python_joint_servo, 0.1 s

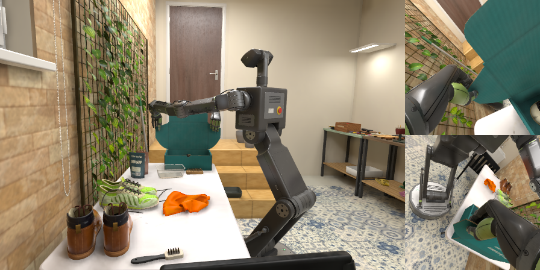R joints 96 28 -103 76 134 -82 -101, 463 -89 254, 5 5 -100, -78 63 -1, 0, tips 15 38 124, 21 51 125, 4 51 125, -13 51 122, -28 50 109. L joints 78 26 -58 32 95 -56 -46, 728 242 261, 17 -14 -98, -75 62 -22, 0, tips 15 -40 124, 21 -53 125, 4 -52 125, -12 -52 121, -28 -49 109. Torso joints 452. Base. Camera -827 1253 467, 73 -67 -13, -68 -73 2
right.servo_j([1.671, 0.490, -1.800, 1.334, 2.347, -1.432, -1.755])
right.gripper.move(0.000)
right.move_thumb(0.015, 0.038, 0.124)
right.move_index(0.021, 0.051, 0.125)
right.move_middle(0.004, 0.051, 0.125)
right.move_ring(-0.013, 0.051, 0.122)
right.move_little(-0.028, 0.050, 0.109)
left.servo_j([1.359, 0.447, -1.015, 0.565, 1.665, -0.977, -0.806])
left.gripper.move(0.000)
left.move_thumb(0.015, -0.040, 0.124)
left.move_index(0.021, -0.053, 0.125)
left.move_middle(0.004, -0.052, 0.125)
left.move_ring(-0.012, -0.052, 0.121)
left.move_little(-0.028, -0.049, 0.109)
torso.move(0.452)
base.move(0.000, 0.000, 0.000)

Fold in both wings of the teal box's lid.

right.servo_j([1.672, 0.494, -1.799, 1.339, 2.347, -1.430, -1.752])
right.move_thumb(0.017, 0.052, 0.120)
right.move_index(0.020, 0.044, 0.122)
right.move_middle(0.004, 0.047, 0.124)
right.move_ring(-0.012, 0.048, 0.120)
right.move_little(-0.027, 0.049, 0.110)
left.servo_j([1.357, 0.454, -1.016, 0.581, 1.663, -0.975, -0.796])
left.move_thumb(0.016, -0.051, 0.120)
left.move_index(0.020, -0.044, 0.122)
left.move_middle(0.004, -0.048, 0.123)
left.move_ring(-0.012, -0.052, 0.120)
left.move_little(-0.028, -0.050, 0.109)
